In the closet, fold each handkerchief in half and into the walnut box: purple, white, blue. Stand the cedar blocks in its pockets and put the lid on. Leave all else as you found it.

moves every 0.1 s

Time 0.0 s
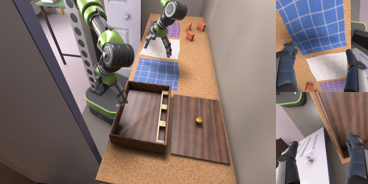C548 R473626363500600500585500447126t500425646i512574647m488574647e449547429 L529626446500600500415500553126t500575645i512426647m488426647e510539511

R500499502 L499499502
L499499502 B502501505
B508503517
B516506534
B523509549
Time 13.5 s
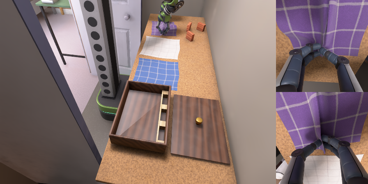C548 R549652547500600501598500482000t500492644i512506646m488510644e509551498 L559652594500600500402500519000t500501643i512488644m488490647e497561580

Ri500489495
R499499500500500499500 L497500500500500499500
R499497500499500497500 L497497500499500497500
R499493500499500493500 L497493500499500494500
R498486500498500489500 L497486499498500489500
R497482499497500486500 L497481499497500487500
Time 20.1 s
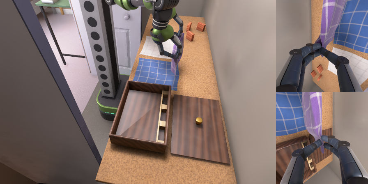C548 R542602400556582489581443484000t500493644i512506646m488510645e475561472 L552602446555583489419556517000t500501643i512489644m488491647e509547532

hold
R499499503
hold
hold
hold
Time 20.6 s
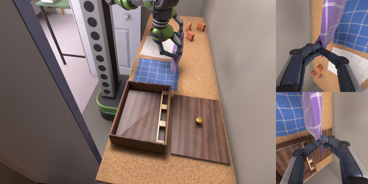C548 R542602400556582489581443484000t500493644i512506646m488510645e475561472 L552602447555583489419556517000t500501643i512489644m488491647e509547533

hold
B500495500
B501487499
B501478499
L499500497500500500500 B501470499
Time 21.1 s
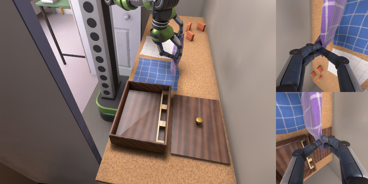C548 R542602397555582489581443484000t500493644i512506646m488510645e474561467 L551602443555583489419556517000t500501643i512489644m488491647e509547528

R499501496 B501462498
B502455498
B502449498
B502445497
B502443497
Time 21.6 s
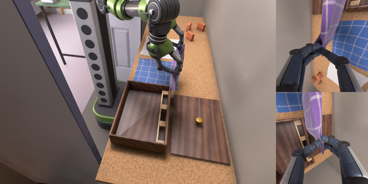C548 R537602371555582489581443483000t500493644i512506646m488510645e470561443 L547602417555583488419556517000t500501643i512489644m488491647e505547503

B502443497
L499499502 B502443498
B502445497
B502448497
B502453498
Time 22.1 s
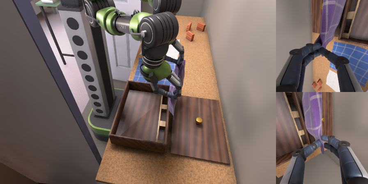C548 R531602340555582488580443482000t500493644i512506646m488510645e465561414 L542602387555583488419556518000t500501643i512489644m488490647e501547474

B502459499
B501467498
B501475498
B500484499
hold
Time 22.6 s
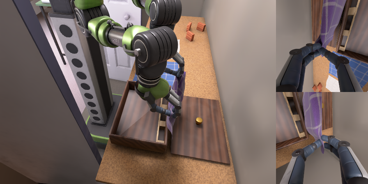C548 R528602324555582488580443482000t500493644i512506646m488510645e462561398 L539602370555583488420556519000t500501643i512489644m488490647e498547458

hold
hold
hold
hold
hold
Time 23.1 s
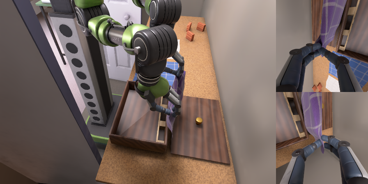C548 R528602325555582488580443482000t500493644i512506646m488510645e462561397 L539602371555583487419556518000t500501643i512489644m488490647e498547457

hold
hold
hold
hold
hold
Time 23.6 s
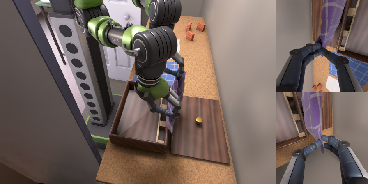C548 R528602324555582488580443482000t500493644i512506646m488510645e462561397 L539602370555583488420556519000t500501643i512489644m488490647e498547457

hold
hold
hold
hold
R500499502 L500499502
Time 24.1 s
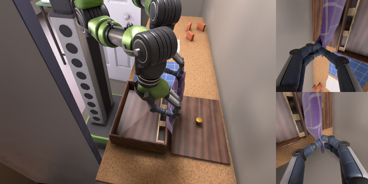C548 R528602324555582488580443482000t500493644i512506646m488510645e462561397 L539602370555583488420556519000t500501643i512489644m488490647e498547457

R505501503 L505501503
R512503504500499501500 L511504504500499501500
R522508505500498502500 L520509505500498502500
R530513505501498504500 L527514506501498504500
R530521505501498506500 L527521506501498506500
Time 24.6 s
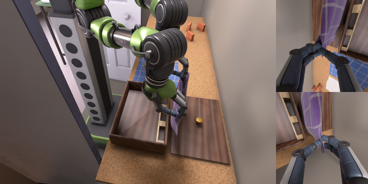C548 R534605325554584489582445483000t500493644i512506646m488510645e464561395 L544605372553584489418555518000t500501643i512489644m488491647e501546457

R525527504502499508500 L522527506501499508500
R513533504502499509500 L512533505501499509500
R503535504502500509500 L502534504502500509500
R492531504501500508500 L492532504502500508500
R483526505501500507500 L484525505501500507500
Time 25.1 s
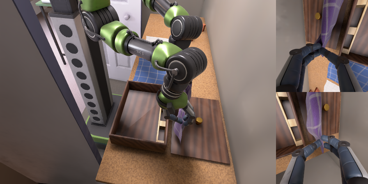C548 R540618326543590492588456482000t500493644i512506646m488510645e470561389 L549618373543590492412544518000t500500643i512489644m488491647e507542452

R476519506501500505500 L476519506501500506500
R472514507501500504500 L472514507500500504500
R470512508501500503500 L470512508500500503500
R469511507500500503500 L469512508500500503500
R469512508500500503500 L469512508501500504500
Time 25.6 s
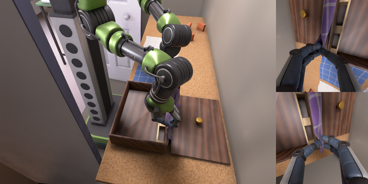C548 R529625329537593493591462482000t500493644i512506646m488510645e466561393 L538625375537593492409538518000t500500643i512489644m488491647e504544455

R470512507500500504500 L470513507501500504500
R471513507501500504500 L471513507501500504500
R471513507501500504500 L471513507500500504500
R471513507501500504500 L471513507500500504500
R472512507500500504500 L472513508501500504500
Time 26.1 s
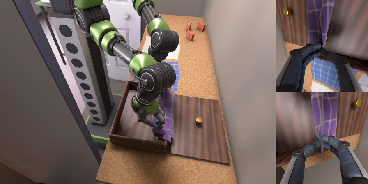C548 R516631331532594494593467482000t500493644i512506646m488510645e461561399 L526631378532595494407532518000t500500643i512489644m488491647e500547457

R473511507500500505500 L472512507501500504500
R474511507501500505500 L474511507501500504500
R475510506501500505500 L475510506501500505500
R476510506501500504500 L476509506501500505500
R477508505500500504500 L478508506500500504500
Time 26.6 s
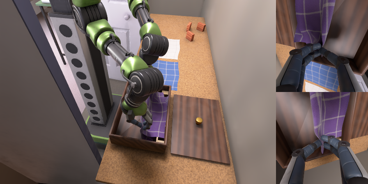C548 R505636333526596495595473481000t500493644i512506646m488510645e459561402 L515636380526596495405526519000t500500643i512489644m488491647e497548458

R479507505500500504500 L479507506500500504500
R481506505500500504500 L481506505500500503500
R483505505 L483505504501500503500
R485504504501500503500 L485505504501500503500
R486504504 L486504503
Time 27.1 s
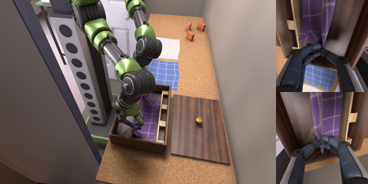C548 R498639335522598496596478481000t500493644i512506646m488510645e457561405 L507639382521598496404522519000t500500643i512489644m488491647e495548459

R489503503500500502500 L489503503500500502500
R491502503 L491502503
R495500502500500501500
hold
hold
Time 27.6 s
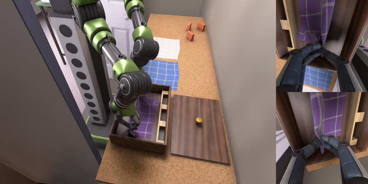C548 R494640336520598496596480481000t500493644i512506646m488510645e457561406 L504640382520598496404520519000t500500643i512489644m488491647e494549459

hold
Rt500508496i500491496m500495498 Lt500493496i500503499m500510496
Rt500497499i500503498m500504500 Lt500506500i500496500m500500498
Rt500485501i500516500m500513501 Lt500520502i500488502m500488500
Rt500480502i500520501m500516502 Lt500524503i500486502m500483500
Lt500521502
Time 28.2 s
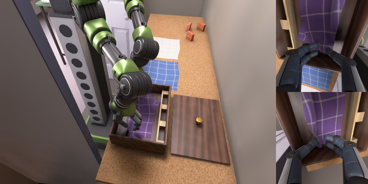C548 R494640336520598497596480481027t500478645i512521647m488522646e457561406 L504640382519598496404520519025t500520645i512478646m488479646e494549459

Lt500511501
Lt500504500m500497500
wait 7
R499499501
L499499501
R500497501500500499500 L500497501500500499500
R502494501499500497500 L502493501499500497500
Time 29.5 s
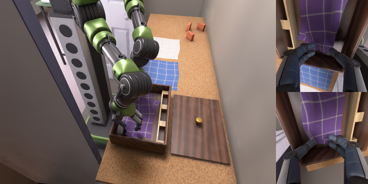C548 R495640336520598497596480481036t500473645i512526647m488526647e457561406 L504640382520598496404520519036t500527645i512475646m488474646e494549459

R506487500498500494500 L506487500499500494500
R511479499498500491500 L511479499498500491500
R517471497497500489500 L517471497498500489500
R521466496497500489500 L521466496497500489500
R521468496498500490500 L520468497498500490500
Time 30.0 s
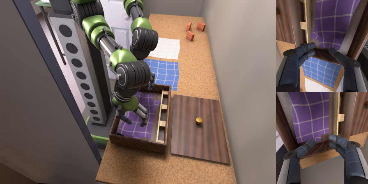C548 R501630334532594493593467482036t500473645i512526647m488526647e455560409 L510630381532594493407533518036t500527645i512475646m488474646e493551464

R517474497499500493500 L517475497498500492500
R511483498499500495500 L511483499
R506490500 L506491500
L502495501
hold
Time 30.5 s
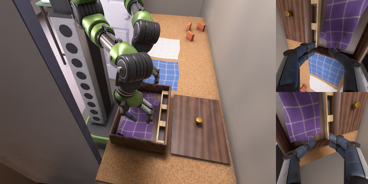C548 R505624333538592492591462482036t500473645i512526647m488526647e455560408 L515624380537592492409538518036t500527645i512475646m488474646e493552465

hold
hold
R501500501t500496500i500504500m500504500 L501500501500500499500t500504500i500495500m500496500
R502500500500500499500t500487500i500513500m500513500 L502500501t500513500i500487500m500487500
R505500500t500480500i500520500m500520500 L503501502t500520500i500479500m500480500
R507501499t500475500i500525500m500525500 L505501502500500498500t500525500i500475500m500475500
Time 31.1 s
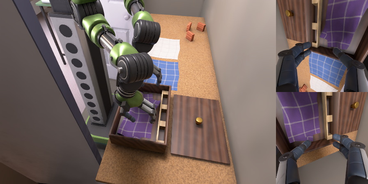C548 R506624333538592492590461482066t500457646i512541647m488541647e456560408 L515624380538592492410539518066t500542646i512459647m488459647e493552465

R509501499499500499500t500474500i500527499m500527499 L506501503t500526500i500473500m500473500
R509501499499501498500t500475500i500523500m500527499 L507502503499500497500t500525500i500474500m500475500
R509501499t500483500i500517500m500520499 L507502504t500517500i500480499m500480499
R510502499499500498500t500489499i500512499 L507502504499500498500t500512499i500489499
R510502499499500498500 L508501503500500498500
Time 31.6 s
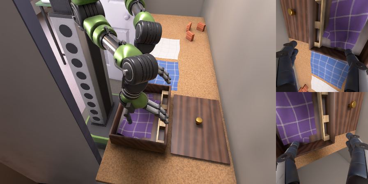C548 R511625332540591491589459482126t500427645i512572647m488574646e456560406 L519625381541591492411542518126t500574646i512427646m488427646e493552466

R510502499499500498500 L508501503500500497500
R510502499t500499500 L508501503500500497500
R510502499499501498500i500501500 L507502503
R510502499 L507502503499500498500
R510501500499500498500 L507502503499500497500
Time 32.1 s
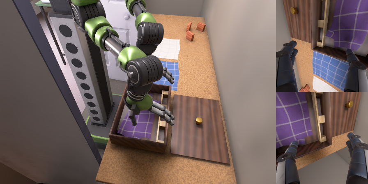C548 R515626331542590490588457482126t500425645i512574646m488574646e457561404 L522626382544589492412545518126t500576645i512426646m488426646e494552466

R510501499499500498500 L508502504
R509501499499500498500 L508501503500500497500
R509502499499500498500 L508502503
R509502499 L507502503500500498500
R510502499499500498500 L507502503499500498500
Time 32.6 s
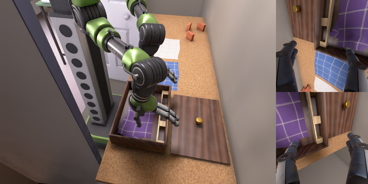C548 R520627331544589489587454482126t500425645i512574646m488574646e458561403 L526627383547588492414548518126t500576645i512426646m488426646e494553467

R510501499 L507502504499500497500
R510501499499501498500 L508501504
R510501499499501498500 L508501504500500497500
R510502499 L507502503
R510502499499500498500 L507502503500500497500
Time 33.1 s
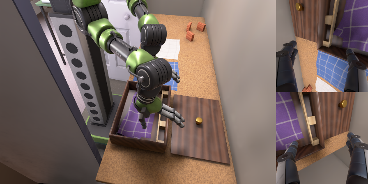C548 R524628330546588487586452482126t500425645i512574646m488574646e459561401 L529628384550586491416551517126t500576645i512426646m488426646e494553467

R509503499 L507503503
R508504500499500499500 L506504503499500498500
R505506500499500499500 L504506503
R503508500 L503508502
R501511501 L501511502
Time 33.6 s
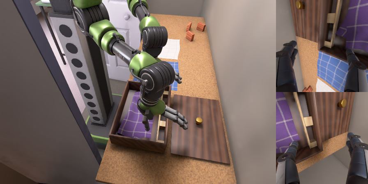C548 R527631329548587487585451483126t500425645i512574646m488574646e460561399 L532631384552585491417553517126t500576645i512426646m488426646e495553468

R500512501 L500512501
R500513501 L499513501
R499513501 L499513501
R499513501 L499513501
R499512502 L499512501
